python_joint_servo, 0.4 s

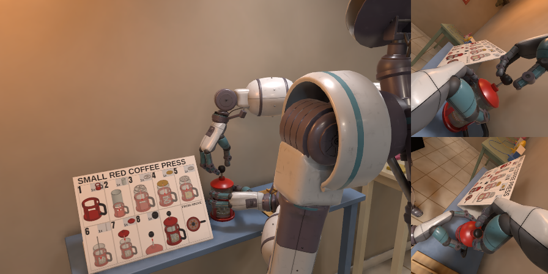R joints 107 4 -90 82 94 -73 -28, 635 241 210, 9 -33 -94, -22 91 -34, 33, tips 22 31 153, 34 84 154, 9 85 154. L joints 20 8 -28 111 -76 -90 159, 623 236 107, 93 35 -13, 35 -94 1, 81, tips 22 -8 153, 30 -107 155, 6 -112 154. Torso joints 495. Base. Camera -525 583 699, 93 -23 -29, -25 -97 -3
right.servo_j([1.873, 0.073, -1.579, 1.428, 1.638, -1.276, -0.480])
right.gripper.move(0.033)
right.move_thumb(0.022, 0.031, 0.153)
right.move_index(0.034, 0.084, 0.154)
right.move_middle(0.009, 0.085, 0.154)
left.servo_j([0.352, 0.147, -0.487, 1.941, -1.330, -1.567, 2.783])
left.gripper.move(0.081)
left.move_thumb(0.022, -0.008, 0.153)
left.move_index(0.030, -0.107, 0.155)
left.move_middle(0.006, -0.112, 0.154)
torso.move(0.495)
base.move(0.000, 0.000, 0.000)

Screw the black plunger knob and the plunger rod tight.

right.servo_j([1.872, 0.006, -1.577, 1.335, 1.796, -1.469, -1.340])
right.move_middle(0.009, 0.084, 0.154)
left.servo_j([0.351, 0.147, -0.487, 1.940, -1.330, -1.566, 2.784])
left.gripper.move(0.066)
left.move_thumb(0.024, -0.028, 0.152)
left.move_index(0.030, -0.093, 0.154)
left.move_middle(0.005, -0.107, 0.154)
